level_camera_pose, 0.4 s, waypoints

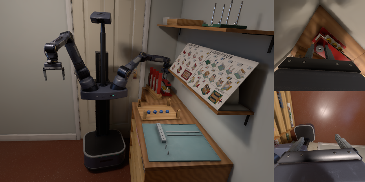R -587 422 1214, 0 100 0, -96 0 -29, 110. L 385 606 2019, 0 100 1, 64 0 -77, 36. Base. Camera 772, 2 37 93, 100 -7 0
R353605553500600500404500471110 L596651755500600501564500423036 B500500500

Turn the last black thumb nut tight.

L596651755500600500600500498036
